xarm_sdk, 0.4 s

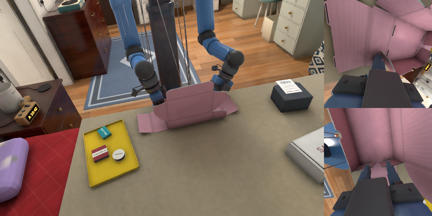R 529 -98 88, 1 21 -98, 100 4 2, 47. L 466 151 36, 11 -50 -86, 5 -86 50, 0. Base. Camera 1227 -103 716, -75 0 -66, 12 98 -14
right.set_servo_cartesian([528.7, -98.1, 88.5, 178.7, -12.0, 92.8])
right.set_gripper_position(421)
left.set_servo_cartesian([465.7, 150.6, 35.6, 149.6, -4.0, 5.6])
left.set_gripper_position(0)
base.move(0.0, 0.0, 0.0)

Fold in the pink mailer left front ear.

right.set_servo_cartesian([530.7, -97.1, 70.7, 179.9, -12.0, 92.8])
right.set_gripper_position(445)
left.set_servo_cartesian([491.2, 100.2, 33.3, 149.7, -3.8, 5.7])
base.move(-0.1, -0.1, 0.0)
